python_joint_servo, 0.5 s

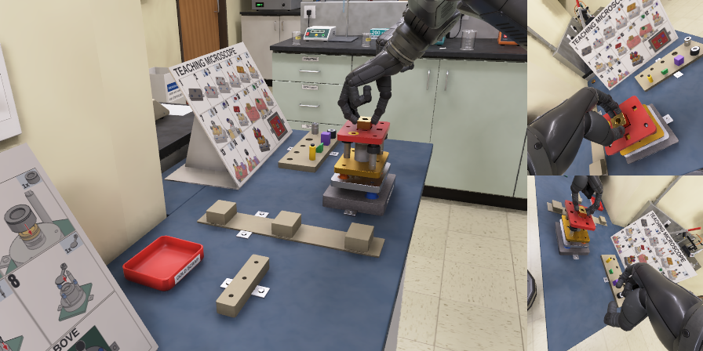R joints 112 79 -89 114 106 -70 -9, 415 -302 202, 0 0 -100, 71 71 0, 16, tips 17 25 106, 17 69 108, 6 43 74, -10 40 66, -22 39 59. L joints 130 18 -111 118 78 -70 103, 427 0 174, 1 -4 -100, -100 -1 -1, 22, tips 15 -28 124, 24 -65 125, 7 -65 125, -10 -42 56, -22 -42 51. Torso joints 259. Base. Camera 265 906 439, 36 -84 -40, -92 -38 -2
right.servo_j([1.954, 1.381, -1.548, 1.992, 1.858, -1.213, -0.151])
right.gripper.move(0.016)
right.move_thumb(0.017, 0.025, 0.106)
right.move_index(0.017, 0.069, 0.108)
right.move_middle(0.006, 0.043, 0.074)
right.move_ring(-0.010, 0.040, 0.066)
right.move_little(-0.022, 0.039, 0.059)
left.servo_j([2.267, 0.323, -1.931, 2.055, 1.359, -1.230, 1.802])
left.gripper.move(0.022)
left.move_thumb(0.015, -0.028, 0.124)
left.move_index(0.024, -0.065, 0.125)
left.move_middle(0.007, -0.065, 0.125)
left.move_ring(-0.010, -0.042, 0.056)
left.move_little(-0.022, -0.042, 0.051)
torso.move(0.259)
base.move(0.000, 0.000, 0.000)

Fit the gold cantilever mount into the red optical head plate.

right.move_middle(0.006, 0.044, 0.073)
right.move_ring(-0.010, 0.041, 0.065)
right.move_little(-0.021, 0.039, 0.059)
left.servo_j([2.251, 0.317, -1.941, 2.065, 1.326, -1.226, 1.833])
left.gripper.move(0.007)
left.move_thumb(0.016, -0.037, 0.122)
left.move_index(0.023, -0.061, 0.124)
left.move_middle(0.006, -0.060, 0.123)
